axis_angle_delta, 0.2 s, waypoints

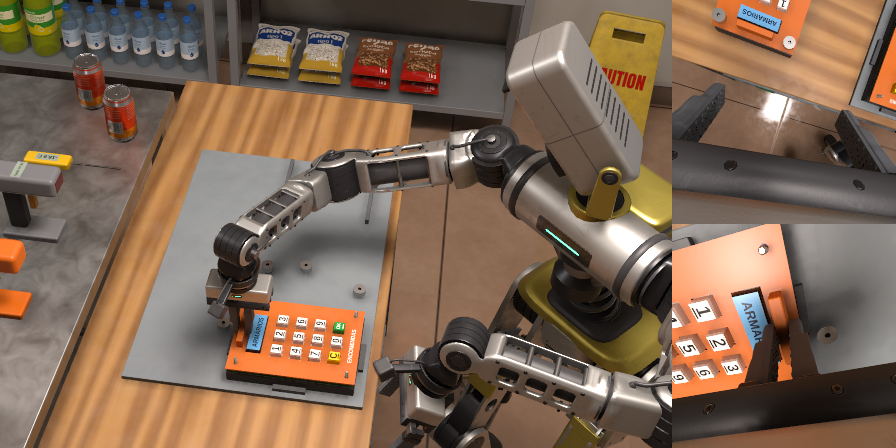R 537 -334 67, -1 2 -100, 70 -71 -2, 12. L 540 64 234, 33 -27 -90, -64 -77 0, 110. Base. Camera 1146 654 1472, -45 -55 -70, -79 61 3

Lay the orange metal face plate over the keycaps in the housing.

right position: -0.1 0.0 0.0; rotation: 0.82 0.57 0.03 0.5; gripper: 2.7
left position: 0.0 0.0 0.0
base: 0.0 0.0 0.0
